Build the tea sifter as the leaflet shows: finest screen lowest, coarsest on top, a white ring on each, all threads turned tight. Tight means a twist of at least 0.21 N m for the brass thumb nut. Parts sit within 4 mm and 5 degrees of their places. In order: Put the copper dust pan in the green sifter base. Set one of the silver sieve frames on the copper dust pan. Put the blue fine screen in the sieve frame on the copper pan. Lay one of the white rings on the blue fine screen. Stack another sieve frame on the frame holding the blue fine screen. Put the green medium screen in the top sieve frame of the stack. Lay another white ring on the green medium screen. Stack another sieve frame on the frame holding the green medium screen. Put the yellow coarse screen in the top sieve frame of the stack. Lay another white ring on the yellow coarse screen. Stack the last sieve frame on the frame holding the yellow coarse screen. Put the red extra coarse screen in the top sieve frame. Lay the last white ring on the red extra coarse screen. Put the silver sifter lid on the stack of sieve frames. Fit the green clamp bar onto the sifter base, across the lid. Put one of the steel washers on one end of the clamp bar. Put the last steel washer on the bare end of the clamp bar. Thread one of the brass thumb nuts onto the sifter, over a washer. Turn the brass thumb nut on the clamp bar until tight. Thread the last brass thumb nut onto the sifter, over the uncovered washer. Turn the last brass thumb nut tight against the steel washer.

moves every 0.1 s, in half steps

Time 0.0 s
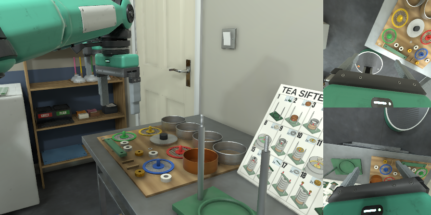C516 R473552407500600499429500570110e443507320 L436546516500600500572500430110e350504550

R496498499 L496498499
B504501494
B515504480
L499500502 B528507462
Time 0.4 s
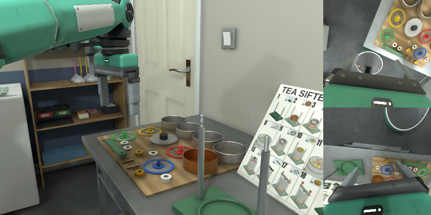C516 R473551404500600499431500573110e442507319 L441545514500600500569500427110e355504551

B539510447
B544511440
B545511440
B538509448
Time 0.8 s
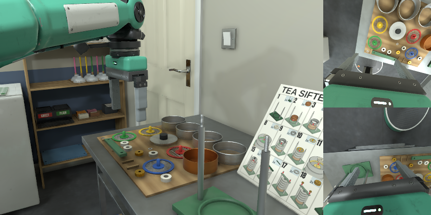C516 R480552395499600499445500583110e434507316 L466547509500600500555500417110e386504559

B527507462
B513503481
hold
hold
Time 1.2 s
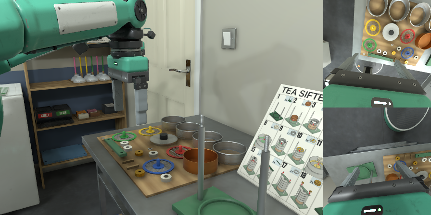C516 R480551391499600500449500586110e429508314 L473546505500600500551500414110e399503560

hold
hold
hold
hold
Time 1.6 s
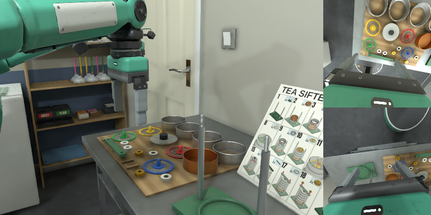C516 R480552391499600499449500586110e430507314 L473546505500600500551500414110e399504560

hold
hold
hold
R498500499500504500500
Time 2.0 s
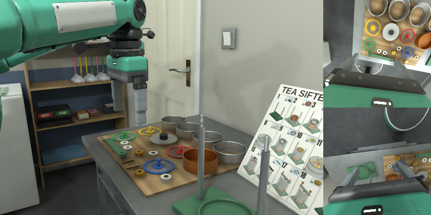C516 R480552391499600499449500586110e430508314 L473546505500600500551500414110e399504560

R498502499502508501500
R499504498504512501500
R499506496504516501500
R501508496506520502500
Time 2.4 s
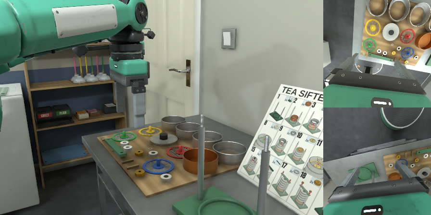C516 R481553391498600502458498591110e429509314 L473546505500600500551500414110e399504560

R501512498505524504500e504524495
R501514498507528504500e506532495
R502516501507532506500e506534493
R501518502508534507500e507538496
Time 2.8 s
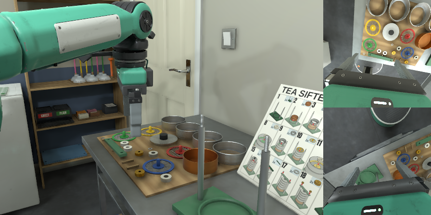C516 R482557391495600508479491597110e429515312 L473546505500600500551500414110e399504560

R501520504508536509500e507538496
R503522509508540509500e509542497
R504522514507542511500e516548501 L498498501
R504524520507542511500e520548504
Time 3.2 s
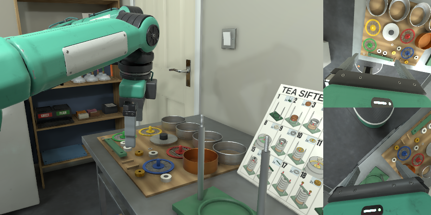C516 R483562393492598516510485598110e431523312 L473546505500600500551500414110e399504560

R505524525507542512500e524544509
R504524530506542514500e526544510
R504522535506542516500e531542515
R505520539504544516500e534540520
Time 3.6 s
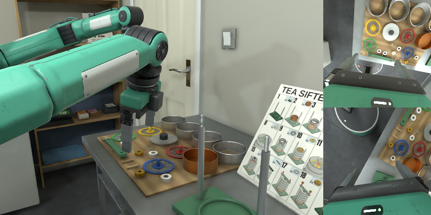C516 R485567399487596523542484590110e436531314 L473546505500600500551500414110e399504560

R506520543501544517500e537536523 Le501500496
R504518549499544516500e540534527
R506512556497546518500e546526535 Le503504497
R504512557495542517500e548516535
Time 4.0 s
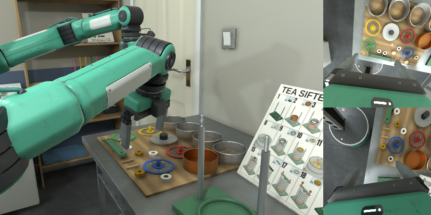C516 R486571410483595526569492572110e444537319 L473546505500600500551500414110e399504560

R504506556494542515500e545506537
R503504553492542514500e545498538
R503500553490540512500e544494540
R504498551488540511500e542490540
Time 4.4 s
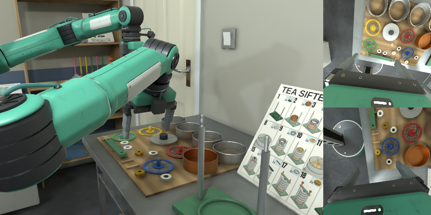C516 R488572421482595525588504548110e453537327 L473546505500600500551500414110e399504560

R504496549487540509500e540482541 Le503502497
R503492545486540506500e536474540 Le503502497
R503490538484540504500e532470539 Le503504497
R504488535484540504500e530462540
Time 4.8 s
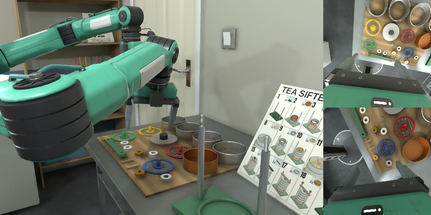C516 R489571430484597519597513519110e460532335 L473546505500600500551500414110e399504560

R506488529485538502500e525460537
R509486526484538499500e523458536
R508484521484536497500e519460533
R508482517487534496500e514456529
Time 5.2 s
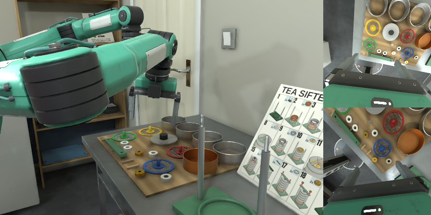C516 R492569435488599512599513490110e465523342 L473546505500600500551500414110e399504560

R509484511487532494500e510460524
R510484507488532492500e508462523
R511484505490530493500e504464520
R509484505492526493500e504468520
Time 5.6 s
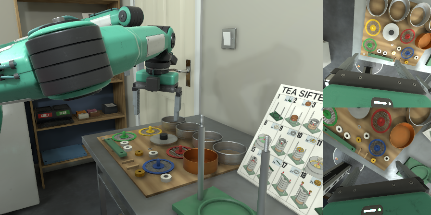C516 R495566437495600506594507467110e466515346 L473546505500600500551500414110e399504560

R508484502492522493500e503470518
R504486499493520494500e500470515
R504486499495518496500e500476513
R504488499497512497500e501482511
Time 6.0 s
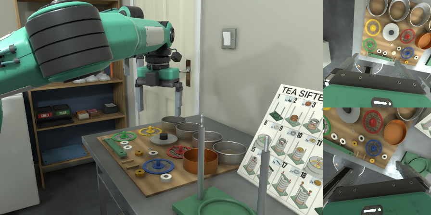C516 R496564436498600501589502454110e466509348 L473546505500600500551500414110e399504560

R502492501497508497500e502488509
R500496500499506498500e500490506
Re503498505
hold
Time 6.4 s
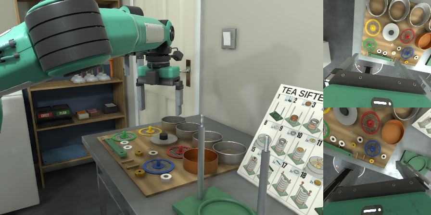C516 R497563436500600500587500451110e465507349 L473546505500600500551500414110e399504560

hold
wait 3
R496496501
R494494500
hold
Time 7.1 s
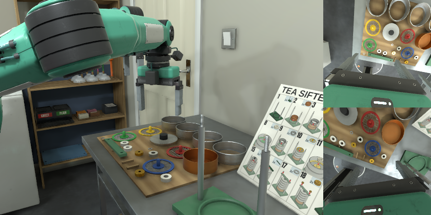C516 R497563436500600500587500451110e465507349 L473546505500600500551500414110e399504560

hold
hold
R502504501498512499460 L478498512
R506510500498526499460 L457498525
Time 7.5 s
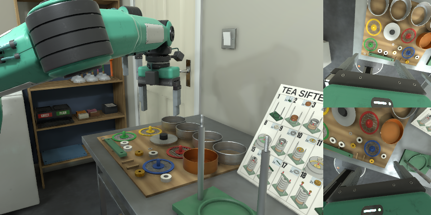C516 R497564436500600500584500445087e466507349 L470546507500600500551500414110e398504562

R512518502500544500460 L434498541
R518524501500558500460 L417498548
R523530501500566500464e507502512 L407498554e431500571
R523530501501568498500e507500512 L404498555e426500568
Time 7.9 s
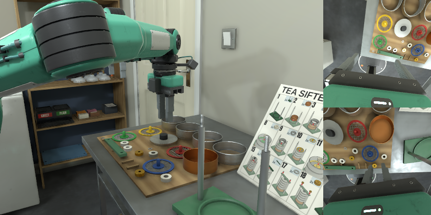C516 R502569436500600500554500416026e467508350 L453546517501600500551500414110e386504576

R523528501501568498500e507502512 L404498555e424504565
R523528499500568500500e509504513 L404498555e422508560
R525528499500568500500e510504515 L404498555e416510556
R523530501500568500500e510504515 L404498557e414512552
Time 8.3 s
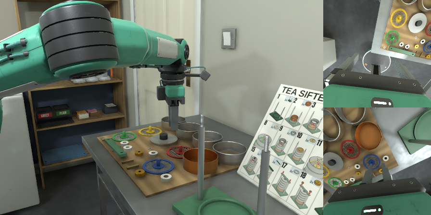C516 R507576436500600500506500400026e468509352 L434546529501600500551500414110e368505589

R523530501501568498500e510504515 L404498555e410514548
R523530499501568498500e510504515 L404498557e405516545
R523528501501568498500 L404498557
R523528501500568500500 L404498555
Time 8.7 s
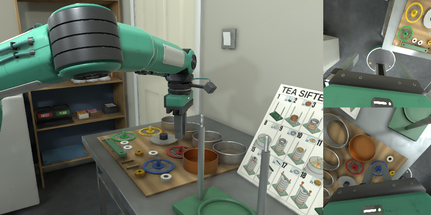C516 R513583436500600500457500410026e470510355 L414546541501600500551500414110e347508599

R521530500500568500500 L404498555
R519530499500564500500 L406498556
R515534498501550498500 L407498554
R511534499501532498500 L412498551
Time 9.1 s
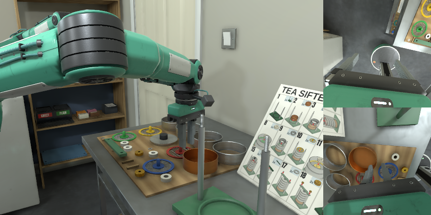C516 R517590436500600499424500435026e471512357 L395546552501600500551500414110e324514604

R506534500500516500500e508524507 L424498544
R504528499500506500500e507524504 L437498536
R501518498e505516504 L455498524
L470498516
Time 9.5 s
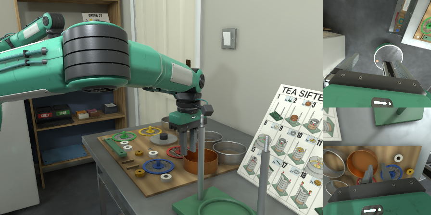C516 R518595436500600499421500439026e473516358 L383546559500600500551500414110e308519605

L485498508
hold
L498500499
hold
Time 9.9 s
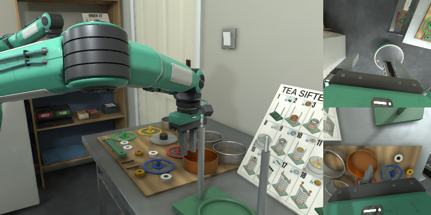C516 R518595436500600499421500438026e473516358 L382546560500600500551500414110e305519604

hold
hold
L496496499
R501498498
hold
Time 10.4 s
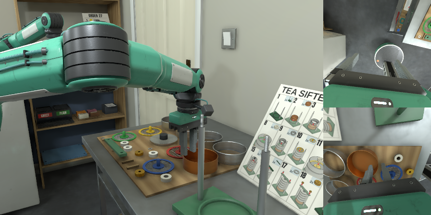C516 R518595436500600499421500438026e473516358 L381546560500600500551500414110e305519604

hold
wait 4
R497514497
R495532496
R495538496502500501500
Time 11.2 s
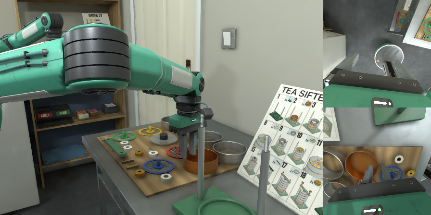C516 R517599435500600499421500438026e473517358 L381546560500600500551500414110e305519604

R495534496
R497526497
R498522499
R498512499
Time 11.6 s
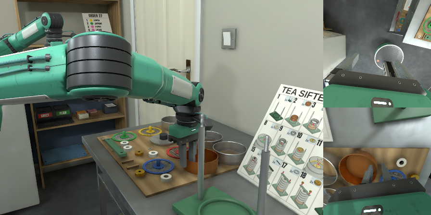C516 R517605435500600500421500438026e474520358 L381546560500600500551500414110e305519604

hold
hold
R498498499500500500474
hold
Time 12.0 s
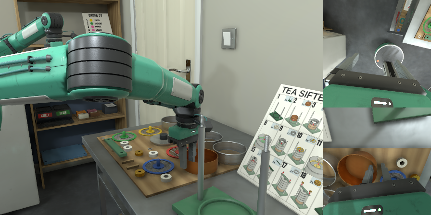C516 R517606435500600500421500438013e474520358 L381546560500600500551500414110e305519604

hold
hold
hold
hold
R498474499
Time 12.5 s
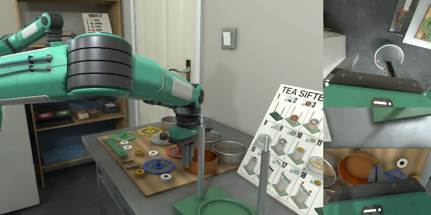C516 R517606435500600500421500438002e474520359 L381546560500600500551500414110e305519604

R498450499
R501420498
R501402496e490466493
R512392489e489462495
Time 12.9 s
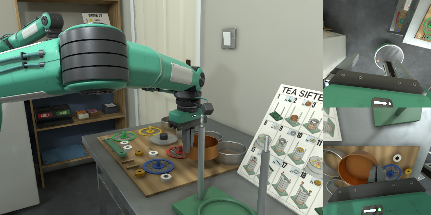C516 R517591435500600500421500438002e472515356 L382546560500600500551500414110e305519604

R525394480e490466497
R540402472
R550406467
R553410464
